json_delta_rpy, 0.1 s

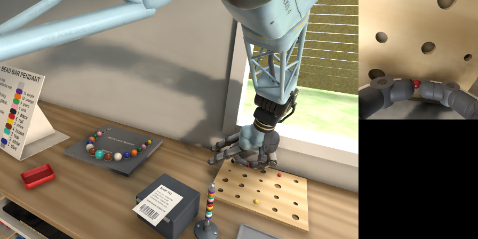R 918 -218 18, 18 14 -97, -27 96 9, 5, tips 0 -17 157, 30 120 161, 0 11 160, -30 121 160. Camera 277 -290 480, 79 42 -44, 48 -88 3

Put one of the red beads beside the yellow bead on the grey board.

{"arm": {"position": {"x": 0.0, "y": 0.3, "z": 2.8}, "grip": 0.00, "index": {"index_x": 0.0, "index_y": -3.8, "index_z": 2.2}, "ring": {"ring_x": 0.0, "ring_y": -2.1, "ring_z": 2.0}}}
